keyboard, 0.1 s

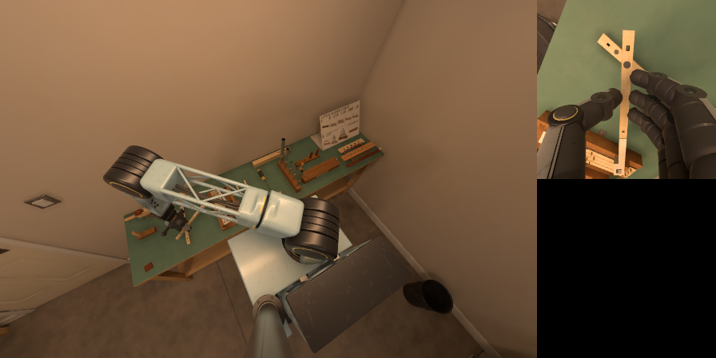R -526 1118 317, -1 100 -1, -88 -1 47, 7, tips 0 -18 176, 30 13 178, 0 13 178, -30 13 178. Base. Camera 1228, 0 86 51, 100 0 0

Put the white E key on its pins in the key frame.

> d6 r1 w8 e4 x7
